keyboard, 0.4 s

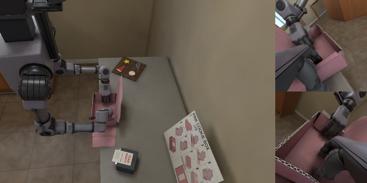R -127 1234 779, 9 100 2, 6 -2 100, 39, tips 15 21 124, 23 75 125, 5 75 125, -11 40 66, -27 38 59. L -159 1223 948, 1 100 4, -10 -4 99, 51, tips 8 -5 124, 23 -71 125, 5 -71 124, -13 -70 121, -34 -74 109. Base. Camera 1252, 6 76 65, 100 -8 0

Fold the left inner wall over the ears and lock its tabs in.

R> z14 thumb 0 -2 -1 L> a1 r10 s4 l9 x7 thumb 4 -11 0 index 0 -4 0 middle 0 -6 2 ring 1 20 -49 little 5 29 -47
